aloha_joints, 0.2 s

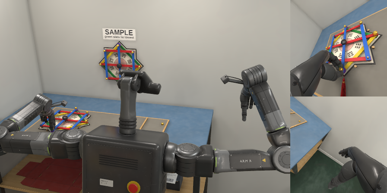R joints 104 81 -29 112 -86 115 -150, 364 -412 278, 0 0 -100, 100 0 0, 96, tips 15 -12 123, 21 106 124, 4 106 125, -13 107 122, -28 104 102. L joints 108 102 -86 110 69 -69 40, 424 567 50, 0 0 -100, -87 -49 0, 6, tips 15 -34 125, 24 -56 126, 7 -54 126, -10 -41 60, -21 -40 55. Torso joints 139. Base. Camera -858 -352 853, 88 26 -39, 28 -96 -3
[1.891, 1.784, -1.506, 1.914, 1.203, -1.204, 0.696, 0.06, 0.015, -0.034, 0.125, 0.024, -0.056, 0.126, 0.007, -0.054, 0.126, -0.010, -0.041, 0.060, -0.021, -0.040, 0.055, 1.815, 1.409, -0.513, 1.960, -1.494, 2.003, -2.625, 1.00, 0.015, -0.012, 0.123, 0.021, 0.106, 0.124, 0.004, 0.106, 0.125, -0.013, 0.107, 0.122, -0.028, 0.104, 0.102, 0.139, 0.000, 0.000, 0.000]

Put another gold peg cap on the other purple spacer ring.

[1.890, 1.783, -1.507, 1.914, 1.203, -1.203, 0.696, 0.04, 0.015, -0.033, 0.125, 0.024, -0.055, 0.126, 0.007, -0.054, 0.125, -0.010, -0.041, 0.060, -0.021, -0.040, 0.055, 1.815, 1.409, -0.513, 1.960, -1.494, 2.003, -2.625, 1.00, 0.015, -0.012, 0.123, 0.021, 0.106, 0.124, 0.004, 0.106, 0.125, -0.013, 0.107, 0.122, -0.028, 0.104, 0.102, 0.139, 0.000, 0.000, 0.000]
